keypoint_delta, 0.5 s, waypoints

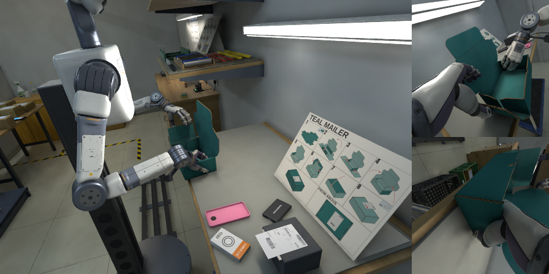R -73 605 866, 67 72 19, -36 10 93, 3, tips 16 34 123, 22 52 124, 8 51 126, -13 50 121, -27 51 108. L -191 479 1102, 27 88 -40, -75 45 48, 83, tips 15 2 125, 21 -96 126, 4 -96 125, -12 -96 122, -27 -96 107. Base. Camera 1540, -5 45 89, 99 11 0

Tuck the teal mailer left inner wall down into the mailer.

R501509500502498504505497496t504536482i498482491m497487493r501496498l500500500 L548489409485501541468531515t500499500i500502500m500503500r500502500l500502501 B500500500
